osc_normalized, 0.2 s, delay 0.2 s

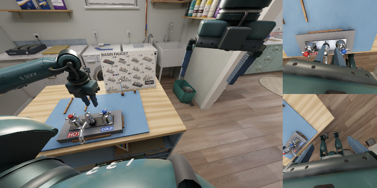R 387 -66 359, 0 0 -100, 0 -100 0, 110. L 324 355 160, 0 0 -100, 20 -98 0, 30. Base. Camera 109 28 491, 71 25 -66, 33 -94 0

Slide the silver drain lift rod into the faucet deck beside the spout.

[0.000, 0.000, 0.000, 0.000, 0.000, 0.000, -1.00, 0.312, -0.021, 0.025, 0.001, -0.006, 0.138, 0.45, 0.000, 0.000, 0.000]
